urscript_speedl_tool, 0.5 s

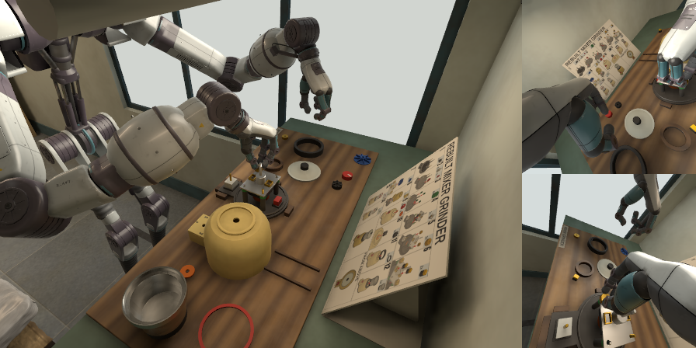R -15 503 694, 0 100 0, 85 0 53, 5, tips 21 45 153, 33 70 155, 9 70 153. L 159 433 845, 0 100 1, -50 -1 86, 13, tips 24 -35 133, 26 -82 136, 9 -55 92. Base. Camera 629, -1 62 78, 100 2 0

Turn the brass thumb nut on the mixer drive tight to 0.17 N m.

speedl(in_tool([0.002, 0.002, 0.000, -0.01, -0.01, 1.71]), a=5) # right
rq_move(244) # right
set_thumb([0.000, 0.000, 0.000]) # right
set_index([0.000, 0.000, 0.000]) # right
set_middle([0.000, 0.000, 0.000]) # right
speedl(in_tool([0.000, 0.000, 0.000, 0.00, 0.00, 0.00]), a=5) # left
rq_move(226) # left
set_thumb([0.000, 0.000, 0.000]) # left
set_index([0.000, 0.000, 0.000]) # left
set_middle([0.000, 0.000, 0.000]) # left
set_base([0.000, 0.000, 0.000])
